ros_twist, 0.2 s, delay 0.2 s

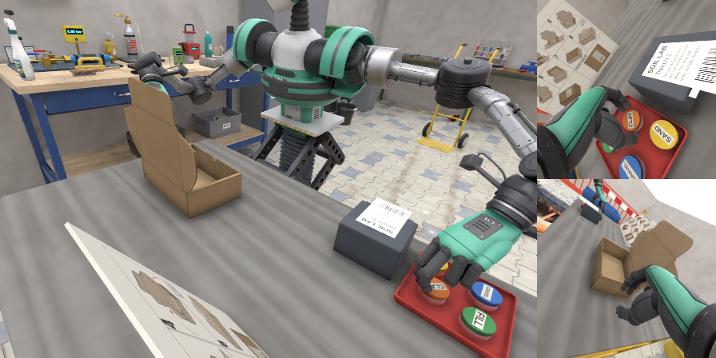R 499 -102 106, 10 28 -95, 34 89 30, 30, tips 15 24 124, 23 69 126, 6 69 125, -10 40 66, -21 39 59. L 405 657 43, -1 0 -100, -90 43 1, 49, tips 15 -15 124, 24 -79 125, 7 -79 126, -10 -40 66, -22 -40 59. Base. Camera 871 670 409, -64 -59 -49, -70 71 7

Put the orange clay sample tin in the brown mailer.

right_twist: {linear: {x: 0.000, y: 0.000, z: 0.000}, angular: {x: 0.00, y: 0.00, z: 0.00}}
right_gripper: {position: 0.029}
right_thumb: {thumb_x: 0.000, thumb_y: 0.000, thumb_z: 0.000}
right_index: {index_x: 0.000, index_y: 0.000, index_z: 0.000}
right_middle: {middle_x: 0.000, middle_y: 0.000, middle_z: 0.000}
right_ring: {ring_x: 0.000, ring_y: 0.000, ring_z: 0.000}
right_little: {little_x: 0.000, little_y: 0.000, little_z: 0.000}
left_twist: {linear: {x: 0.002, y: 0.000, z: -0.020}, angular: {x: 0.00, y: 0.00, z: 0.00}}
left_gripper: {position: 0.041}
left_thumb: {thumb_x: 0.000, thumb_y: -0.015, thumb_z: 0.001}
left_index: {index_x: 0.001, index_y: 0.023, index_z: 0.001}
left_middle: {middle_x: 0.000, middle_y: -0.005, middle_z: 0.001}
left_ring: {ring_x: -0.005, ring_y: 0.000, ring_z: 0.002}
left_little: {little_x: 0.000, little_y: 0.000, little_z: 0.000}
cmd_vel: {linear: {x: 0.000, y: 0.000}, angular: {z: 0.00}}
